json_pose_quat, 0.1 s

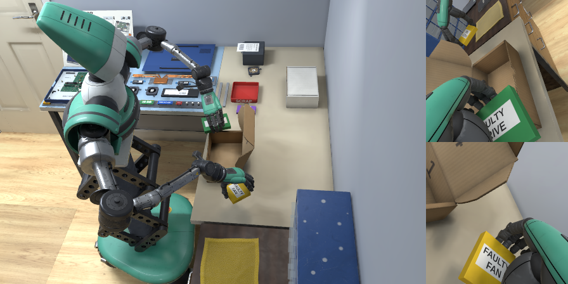R 478 -233 920, 10 -11 -99, 87 50 4, 71, tips 15 3 124, 21 89 125, 4 89 125, -13 89 122, -28 87 109. L 386 126 919, 14 1 -99, -19 98 -2, 78, tips 15 1 124, 21 -92 125, 4 -93 125, -13 -93 121, -27 -85 110. Base. Camera 505 -1159 2170, -7 68 -73, 100 1 -9
{"right": {"position": [0.478, -0.233, 0.920], "rotation": [0.071, 0.502, 0.862, -0.021], "gripper": 0.071, "thumb": [0.015, 0.003, 0.124], "index": [0.021, 0.089, 0.125], "middle": [0.004, 0.089, 0.125], "ring": [-0.013, 0.089, 0.122], "little": [-0.028, 0.087, 0.109]}, "left": {"position": [0.386, 0.126, 0.919], "rotation": [0.070, -0.095, 0.993, -0.003], "gripper": 0.078, "thumb": [0.015, 0.001, 0.124], "index": [0.021, -0.092, 0.125], "middle": [0.004, -0.093, 0.125], "ring": [-0.013, -0.093, 0.121], "little": [-0.027, -0.085, 0.110]}, "base": [0.000, 0.000, 0.000]}

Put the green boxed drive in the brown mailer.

{"right": {"position": [0.445, -0.213, 0.923], "rotation": [0.066, 0.425, 0.903, -0.013], "gripper": 0.056, "thumb": [0.016, 0.019, 0.124], "index": [0.021, 0.081, 0.126], "middle": [0.004, 0.085, 0.125], "ring": [-0.013, 0.088, 0.122]}, "left": {"position": [0.394, 0.068, 0.917], "rotation": [0.069, 0.006, 0.998, -0.012], "gripper": 0.063, "thumb": [0.014, -0.017, 0.125], "index": [0.021, -0.082, 0.126], "middle": [0.004, -0.089, 0.125], "ring": [-0.013, -0.090, 0.121], "little": [-0.028, -0.088, 0.109]}}
